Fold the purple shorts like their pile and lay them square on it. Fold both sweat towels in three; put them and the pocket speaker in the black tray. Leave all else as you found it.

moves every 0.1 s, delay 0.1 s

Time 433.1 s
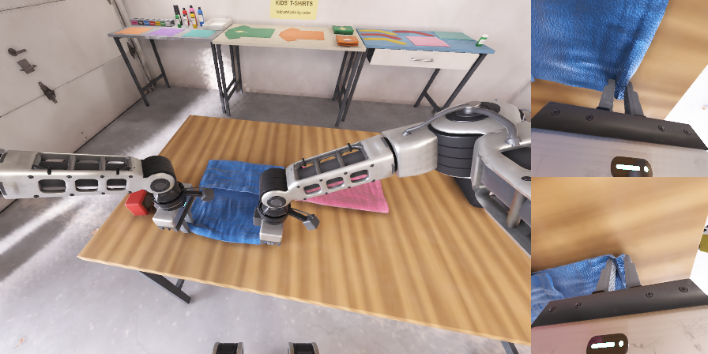C548 R502628313499600500486500401016e567542309 L443628322500600500486500401017e389540288 E500548

R502502504500500499496 L500503503500500500497
R501503504 L500503503
R501503503 L500502502
hold
hold
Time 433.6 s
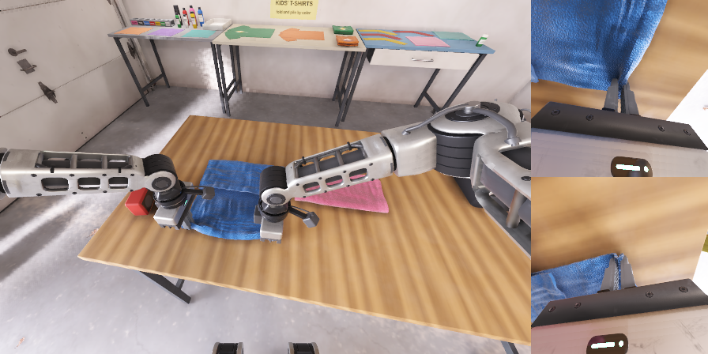C548 R503628315500600500486500401006e567542309 L443628323500600500486500401006e390540289 E500548

hold
R500502501
hold
hold
hold
hold
hold
R501503501
hold
hold
hold
L500503501
hold
L500502501
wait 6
L500503501
hold
hold
hold
L500502500
hold
hold
L500503500
hold
R500502501
hold
hold
R501503501
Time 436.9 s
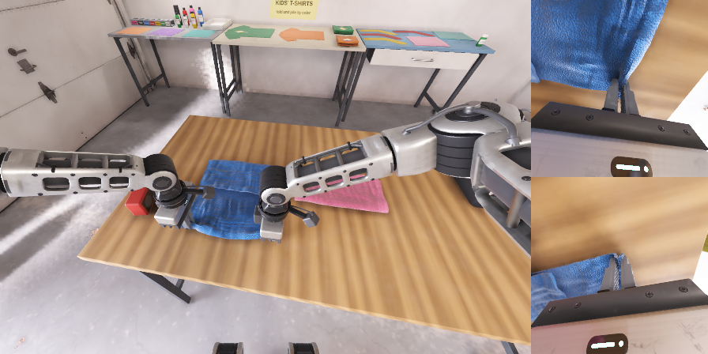C548 R503628315500600500486500401006e567542309 L443628323500600500486500401006e390540289 E500548

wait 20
R501499502 L500499501
R501496502 L500496502
R500493503 L500493502
R500491502501501500500 L500491502501500500500
R500490503 L500491503
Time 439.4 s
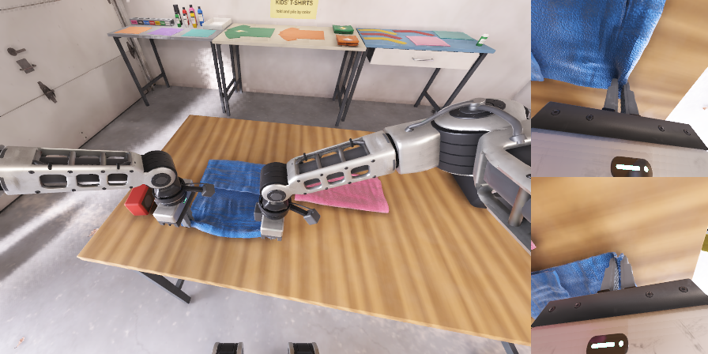C548 R503626316500600500486500401006e568541309 L443626324500600500486500401006e390539288 E500548

R500490503501500500500 L500491504501500500500
R501490504 L500490504
R501490504501500499500 L500489504501500500500
R501489505 L500489504
R500489505501500500500 L501489505501500500500
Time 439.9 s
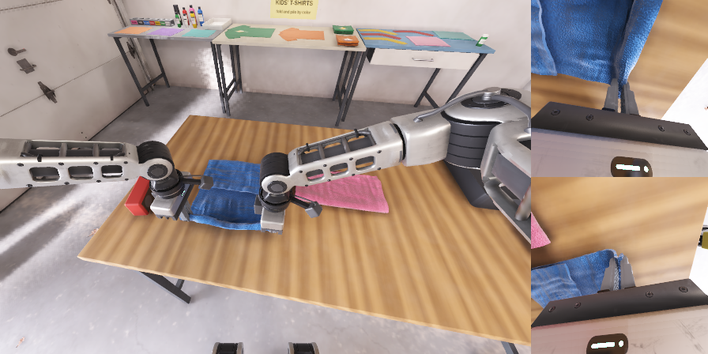C548 R503621317500600502486502401006e569538309 L443621326500600502486502401006e389537288 E500548

R501488506501500500500 L501488507
R501488507501500500500 L501488507501500499500
R501488509501500500500 L501488508
R502487510 L501487510501500500500
R502487511501500500500 L502487512
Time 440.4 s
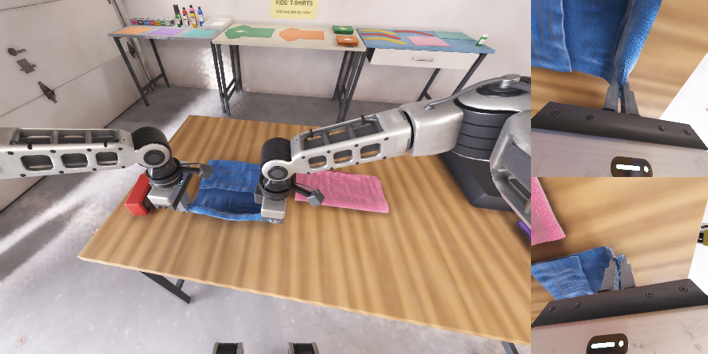C548 R504614321500600504486504401006e570534309 L444614329501600504486504401006e389535288 E500548

R502487512 L502487512501500500500
R502488514502500499500 L501488513502500500500
R502489515e498490501 L502489514
R502490514502500500500 L502490515501500500500
R502491515 L501491516501500500500
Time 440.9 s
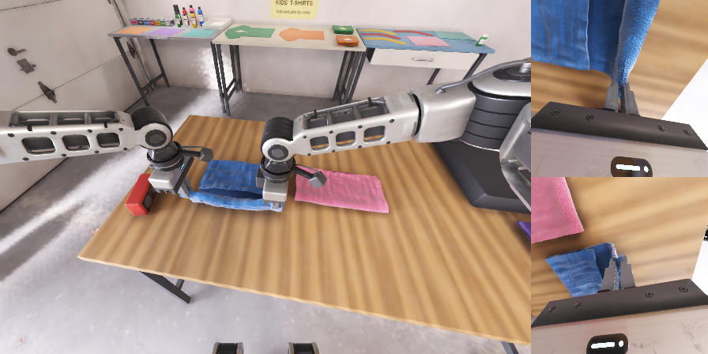C548 R505608328501600506486506401006e571530310 L445608336501600506486506401006e390532290 E500548

R502491517501500500500 L501491517502500500500e506494506
R502491518502500499500 L502492518502500499500
R503492518 L502492518502500499500
R503493519502500500500 L502493518502500500500
R502495520502500500500 L502494520502500500500
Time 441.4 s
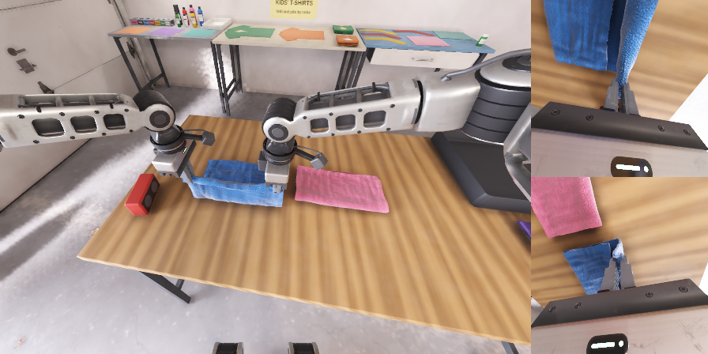C548 R506603337501600509486509401006e570527310 L446603346502600509486509401006e394530293 E500548

R502496520503500500500 L502496520502500500500
R502499519 L502499520502500500500
R502501519502500500500 L502501519503500500500
R502503519502500499500 L502503520
R502505520502500499500 L502505520502500500500
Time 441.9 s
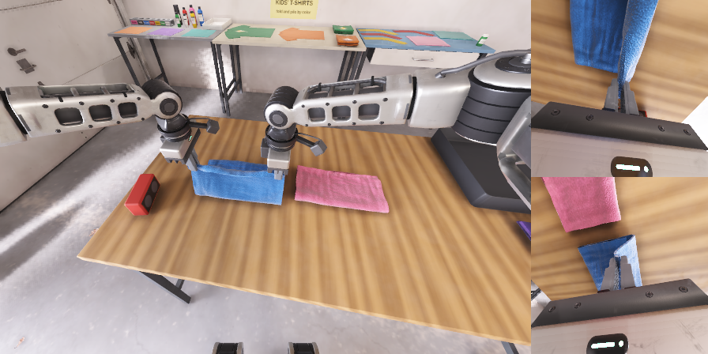C548 R507602348502599513486513402006e569528310 L447602356502599513486513402006e398530297 E500548

R502506520502500500500e492503502 L503506520502500499500
R502507519502500500500e493501502 L503507519502500499500
R502507518502500500500 L502507518502500500500
R502507517502500500500 L502507517502500500500
R502508516502500500500 L502508516503500500495e511503506
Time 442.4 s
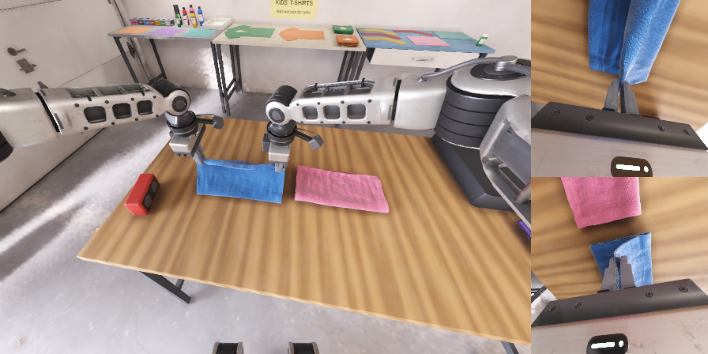C548 R508605358502599516486516402006e565530311 L448605366502599515486516402006e405533301 E500548

R502509514503500499500 L501509514e511504506
R502511513 L501510513502500500500e510505504
R501511513502500500500 L501512513502500500500
R501512513502500500500 L501512513503500500500
R501513511502500500500 L502513511
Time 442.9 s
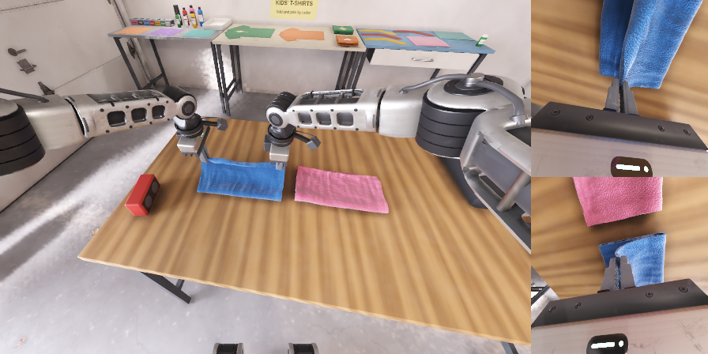C548 R509611365503598519486519403006e561534311 L449611374502598519486519403004e411537304 E500548

R501512509502500500500 L501511510502500499500
R501511508502500500500 L501511508502500499500
R501510507 L500510507502500500500
R501510505501500500500 L501510505
R501509505 L501509505501500500500
